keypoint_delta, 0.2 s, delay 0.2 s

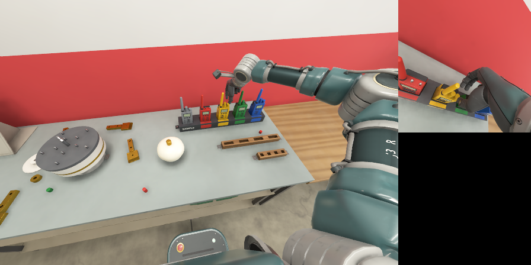R 153 413 566, 1 100 -3, 0 3 100, 24, tips 15 27 124, 24 66 125, 6 66 125, -10 40 62, -21 39 57. Base. Head -9 50. Camera 1377, 0 77 64, 100 0 0

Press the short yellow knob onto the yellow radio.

R498511522505496490505501481t500500500i500500500m500500500r500500504l500500502 B500500500
